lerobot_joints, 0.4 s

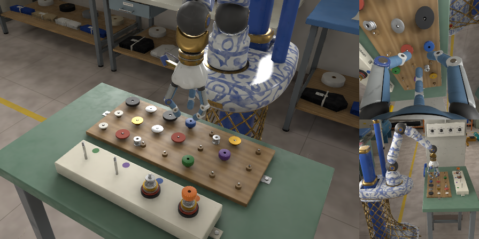R joints -13 13 -6 120 2 46 -130, 431 47 972, 1 0 -100, -72 69 -1, 39, tips 0 -27 147, 24 14 147, -24 14 147. Torso joints 541. Base. Camera 1065 374 1498, -69 -38 -62, -50 87 2
{"j1.pos": -13.1, "j2.pos": 13.4, "j3.pos": -6.3, "j4.pos": 120.5, "j5.pos": 1.7, "j6.pos": 45.8, "j7.pos": -130.4, "grip.pos": 28, "thumb_x.pos": 0.0, "thumb_y.pos": -27.4, "thumb_z.pos": 146.5, "index_x.pos": 23.9, "index_y.pos": 13.7, "index_z.pos": 146.8, "middle_x.pos": -24.0, "middle_y.pos": 13.8, "middle_z.pos": 146.7, "t1.pos": 541.2, "forward.pos": 0.0, "left.pos": 0.0, "turn_left.pos": 0.0}

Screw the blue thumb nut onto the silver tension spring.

{"j1.pos": -9.6, "j2.pos": 12.3, "j3.pos": -2.6, "j4.pos": 127.5, "j5.pos": 0.6, "j6.pos": 40.2, "j7.pos": -151.3, "grip.pos": 27, "thumb_x.pos": 0.0, "thumb_y.pos": -27.5, "thumb_z.pos": 146.5, "index_x.pos": 24.1, "index_y.pos": 13.6, "index_z.pos": 146.7, "middle_x.pos": -24.0, "middle_y.pos": 13.9, "middle_z.pos": 146.7, "t1.pos": 541.2, "forward.pos": -0.1, "left.pos": 0.0, "turn_left.pos": 0.0}
